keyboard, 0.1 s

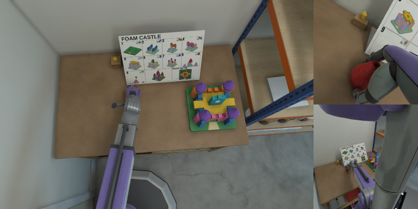R -159 1167 382, -17 98 1, 6 0 100, 60, tips 15 11 122, 24 86 123, 6 86 123, -8 32 78, -18 32 70. Base. Camera 2004, 0 96 28, 100 0 0

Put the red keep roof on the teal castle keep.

> x11 index 0 -3 0 middle 0 2 0
